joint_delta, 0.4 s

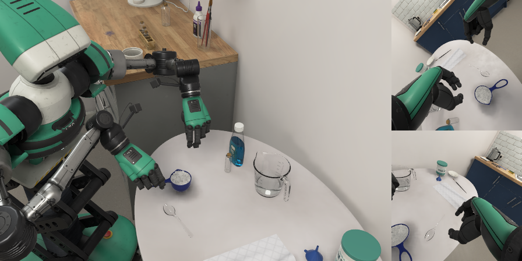R joints 91 43 -71 135 -134 102 -73, 465 -60 936, 17 24 -96, 93 -37 8, 23, tips 15 21 124, 15 74 125, 6 43 74, -10 40 66, -22 39 60. L joints 77 55 -48 117 84 -78 4, 493 129 948, -2 0 -100, -63 78 2, 15, tips 16 -32 123, 23 -62 124, 6 -63 124, -10 -40 65, -22 -39 59. Torso joints 165. Camera 848 -708 1687, -30 74 -61, 92 38 1

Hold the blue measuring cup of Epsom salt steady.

R519457385537428529700501t500499500i500501500m500500500r500500500l500500500 L486409463401532513310507t500504502i500497501m500497501r500500502l500500501
